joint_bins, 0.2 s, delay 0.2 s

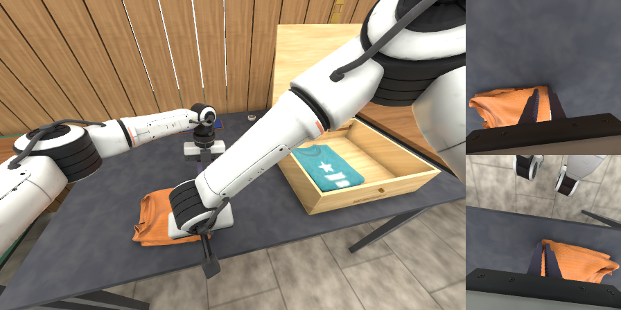R joints 118 -11 -122 110 -89 50 105, 341 74 823, 24 5 -97, -21 98 0, 8. L joints 85 13 -95 60 -83 94 -120, 511 98 821, -23 4 -97, 21 -97 -9, 23. Torso joints 314. Base. Head 0 42. Camera 153 0 1290, 74 0 -67, 0 -100 0

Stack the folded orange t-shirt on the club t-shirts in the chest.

128 128 128 128 128 128 128 16 128 129 128 128 129 130 127 13 128 128 128 128 128 128
